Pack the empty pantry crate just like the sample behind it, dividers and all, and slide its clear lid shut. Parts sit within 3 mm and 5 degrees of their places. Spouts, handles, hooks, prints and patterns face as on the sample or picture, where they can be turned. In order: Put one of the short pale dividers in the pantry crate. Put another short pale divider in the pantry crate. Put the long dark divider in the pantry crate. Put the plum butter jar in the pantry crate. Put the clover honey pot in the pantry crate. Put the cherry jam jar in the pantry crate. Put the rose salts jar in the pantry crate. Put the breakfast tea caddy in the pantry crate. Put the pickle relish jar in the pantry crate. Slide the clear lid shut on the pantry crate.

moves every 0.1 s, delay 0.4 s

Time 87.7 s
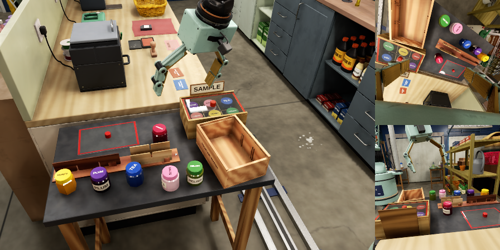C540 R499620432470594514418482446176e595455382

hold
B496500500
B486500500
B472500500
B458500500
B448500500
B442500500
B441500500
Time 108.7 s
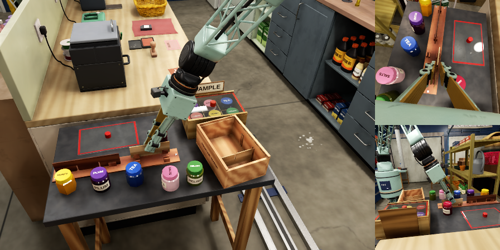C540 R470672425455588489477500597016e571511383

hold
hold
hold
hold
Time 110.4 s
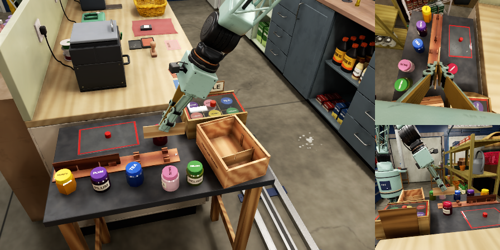C540 R486651426453588493482499598002e585492379

R553495504499502498500
R553499504499502498500
R548504504499502498500
R542507503
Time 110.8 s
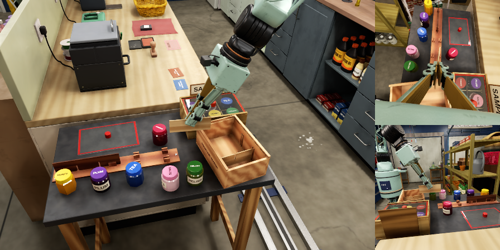C540 R508646428452588494485499599002e598481379

R531507502499501498500
R521506501
R509504501
R503503500
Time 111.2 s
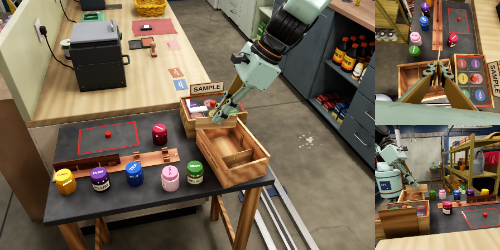C540 R528646430452588495489499599002e610475381

hold
hold
R500506500
R500512500
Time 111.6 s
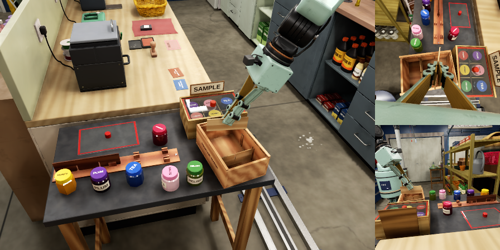C540 R536648431453588495489500599002e614474383

R500513500
R500509500500498501500
R500507500500493500500
R500508501500489500500
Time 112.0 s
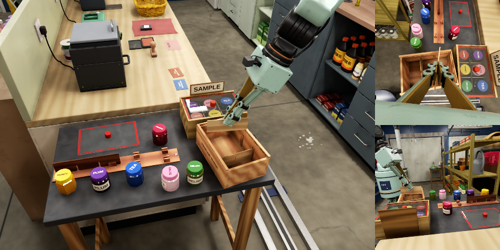C540 R536649430454589495489500599002e613474384

R500508501500486500500
R500508501500485501500
R499508501500488500500
R500507500500492500500
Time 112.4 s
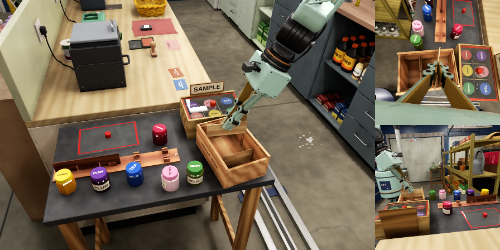C540 R536654430454589492483500599002e612478387

R500507500500496500500
R500509500
R500511500
R500511500
